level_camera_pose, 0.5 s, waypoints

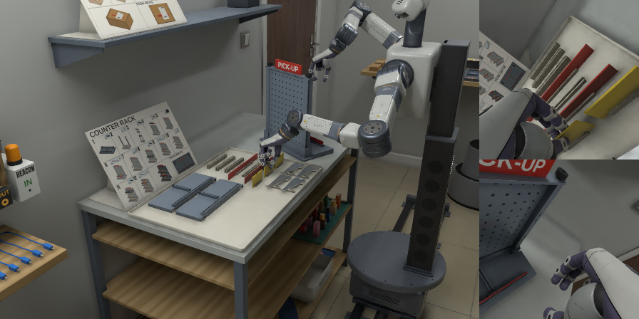R 347 495 2017, 0 100 0, -84 0 54, 32, tips 15 23 124, 23 71 125, 6 70 125, -10 40 66, -21 39 60. L 102 747 1646, -13 97 -22, 87 0 -50, 0, tips 15 -40 124, 24 -52 126, 5 -53 124, -10 -41 58, -21 -41 52. Base. Camera 791, -1 40 92, 100 2 0
R587624754500600500416500554032t500500500i500500500m500500500r500500500l500500500 L526687662487597478587500450000t500500500i500500500m500500500r500500500l500500500 B500500500

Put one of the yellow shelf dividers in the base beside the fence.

L526681662t502482492i497511496m500507496r499498498l500499499
